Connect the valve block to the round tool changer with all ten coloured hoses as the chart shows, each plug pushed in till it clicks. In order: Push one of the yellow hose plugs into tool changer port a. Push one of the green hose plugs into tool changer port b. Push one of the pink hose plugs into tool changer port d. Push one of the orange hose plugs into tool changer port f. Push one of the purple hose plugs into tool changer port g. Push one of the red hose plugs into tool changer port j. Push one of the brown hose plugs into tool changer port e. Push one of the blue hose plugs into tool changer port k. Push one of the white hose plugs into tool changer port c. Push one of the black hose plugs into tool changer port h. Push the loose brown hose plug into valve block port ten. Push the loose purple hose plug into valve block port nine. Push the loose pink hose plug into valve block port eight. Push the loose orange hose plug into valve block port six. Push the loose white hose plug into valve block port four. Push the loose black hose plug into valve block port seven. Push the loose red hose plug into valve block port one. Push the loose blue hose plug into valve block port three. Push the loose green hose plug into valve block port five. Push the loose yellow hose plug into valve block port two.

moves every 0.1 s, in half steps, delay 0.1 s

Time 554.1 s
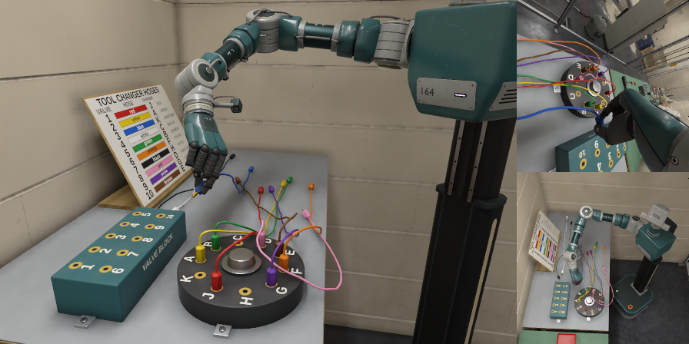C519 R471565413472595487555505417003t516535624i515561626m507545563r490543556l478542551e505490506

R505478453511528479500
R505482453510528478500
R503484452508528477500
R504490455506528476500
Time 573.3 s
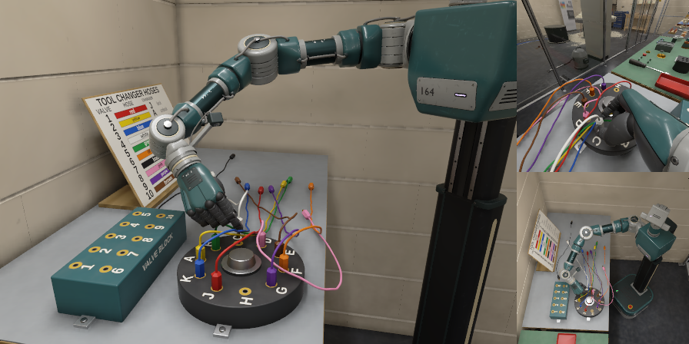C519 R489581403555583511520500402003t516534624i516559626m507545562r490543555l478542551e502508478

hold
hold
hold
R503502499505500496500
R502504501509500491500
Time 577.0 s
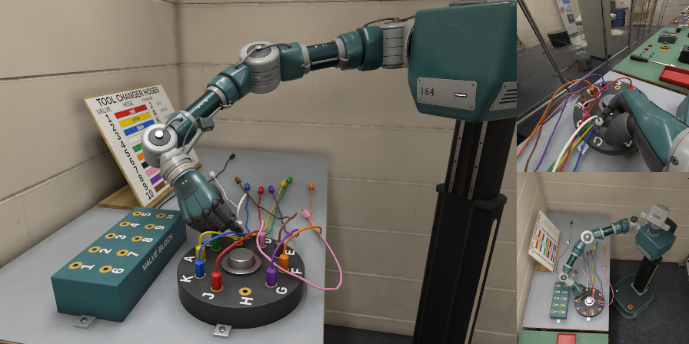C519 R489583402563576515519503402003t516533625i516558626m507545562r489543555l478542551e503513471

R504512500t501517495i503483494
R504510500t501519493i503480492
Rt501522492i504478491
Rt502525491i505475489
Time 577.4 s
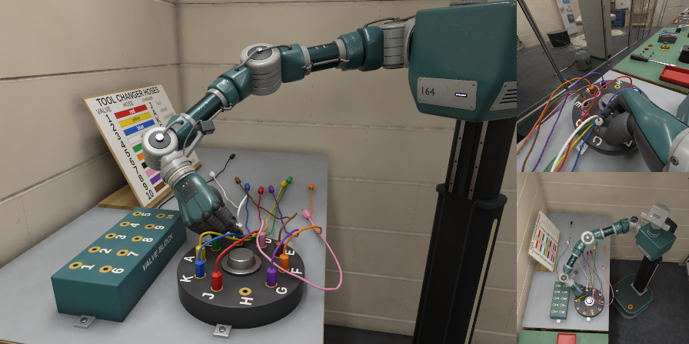C519 R489585402563577514519503402003t516533625i516557626m507545562r489543555l478542551e503514471

Rt502527489i505473487
Rt503530487i506470485
R504496500
R504482500500500500500
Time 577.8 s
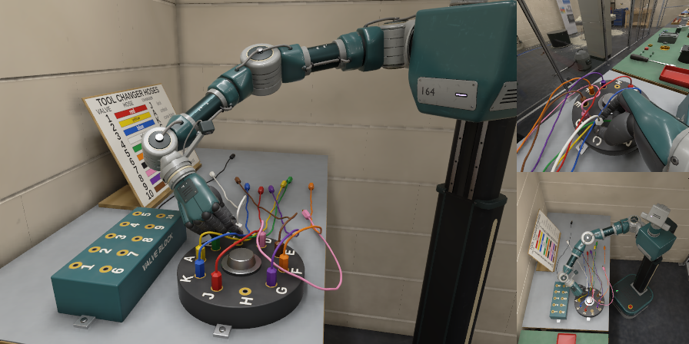C519 R489585402563577514519503402002t516534624i516557626m507545562r489543555l478542551e503513471

R504472500
R506466501t501523492i504477490
R504476500t501515496i503485495
hold
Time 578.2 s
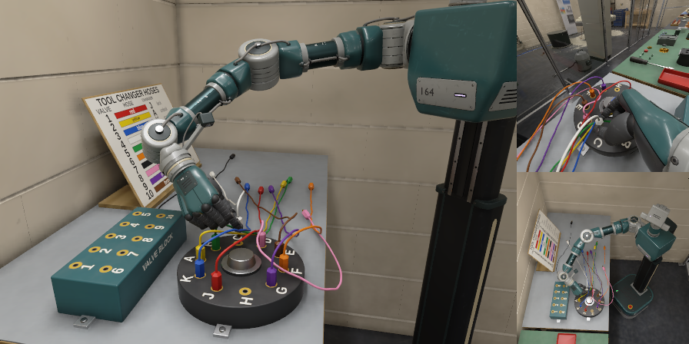C519 R489579403562577514519502402003t515533625i517557626m507545562r489543555l478542551e502509474

Rt501515495
Ri501484494
hold
R504498500
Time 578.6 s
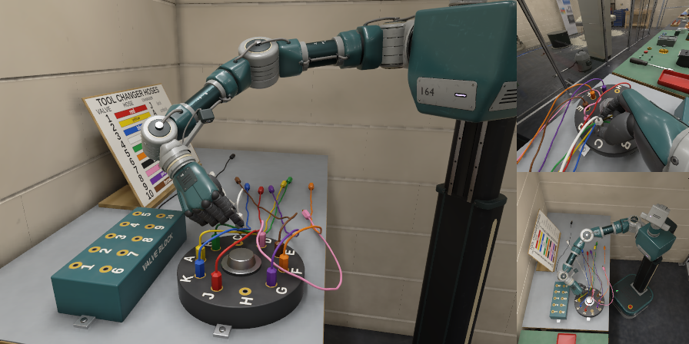C519 R489579402563577514519502402003t515533625i517558627m507545562r489543555l478542551e502510474

hold
hold
hold
R504512500499500497500
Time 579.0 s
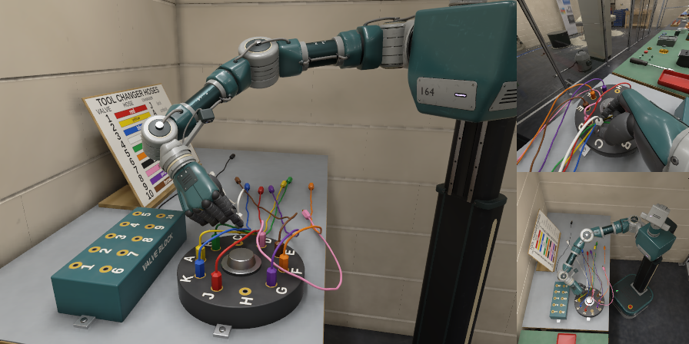C519 R489579402563577514519502402003t515533625i516558626m507545562r489543555l478542551e502510474

R504524500497500496500
R503522499497502496500
R503512499
R504508500500500500500
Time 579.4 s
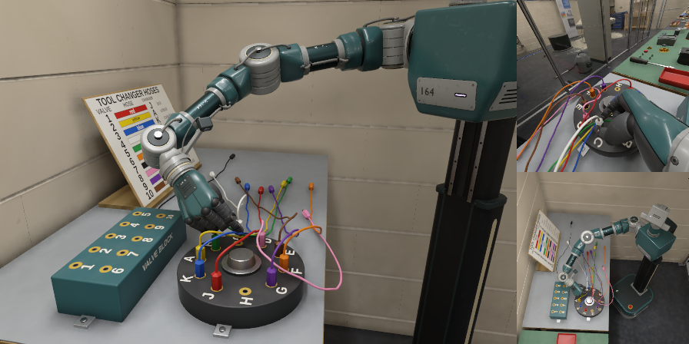C519 R489583402565575512518500402003t515533625i516558626m507545562r489543555l478542551e503513472

R504510500
R504512500
R504514500t501518494i503481493
Rt502521493i504478491
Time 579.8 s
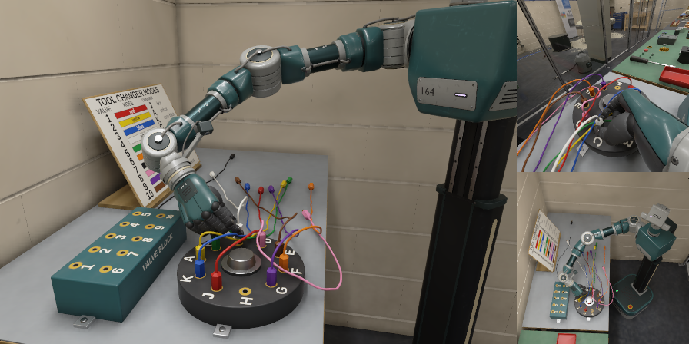C519 R489585402564576512519500402003t516533625i516557626m507545562r489543555l478542551e503515471

Rt502524491i505476489
Rt502527490i505474488
Rt503529488i506471486
Rt503530487i506470485
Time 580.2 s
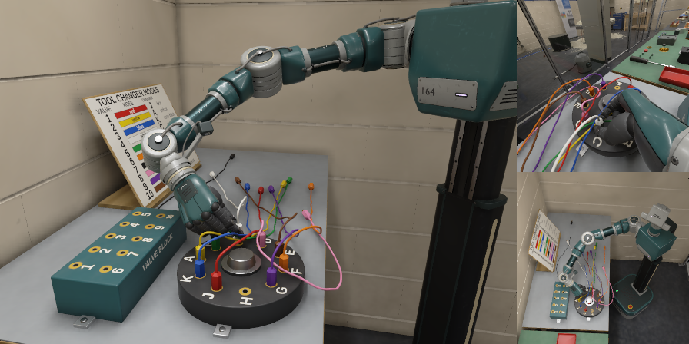C519 R489585402564576512519500402003t516533625i516557626m507545562r489543555l478542551e503515471

R504502500
R504490500
R504478500
R504468500t502528489i505472487
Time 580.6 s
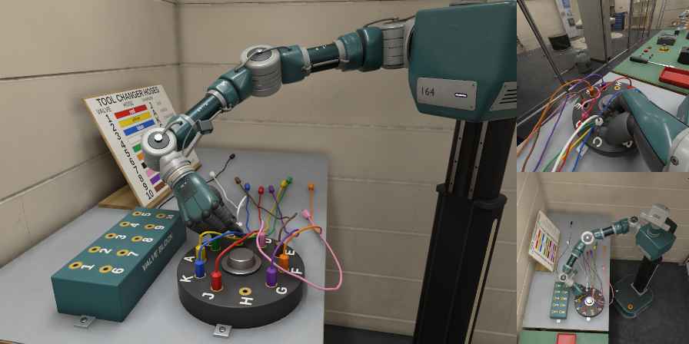C519 R489583402564575513519501402003t516533625i516557626m507545562r489543555l478542551e503513472

R504470500t501520493i503480492
Rt501515495i502484494
R504494497i503484494
Rt501516495
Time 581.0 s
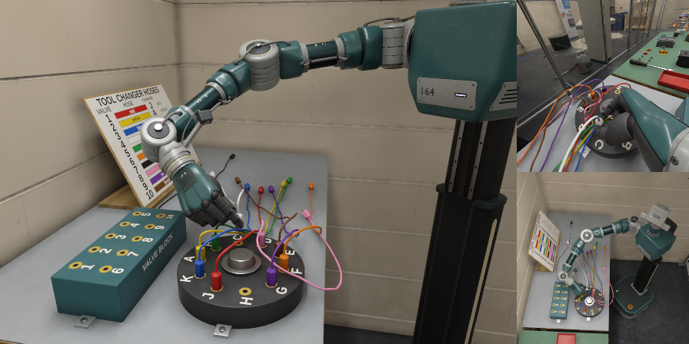C519 R489579402564575513519501402003t515533625i516557626m507545562r489543555l478542551e502511473

hold
hold
hold
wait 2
R504512500
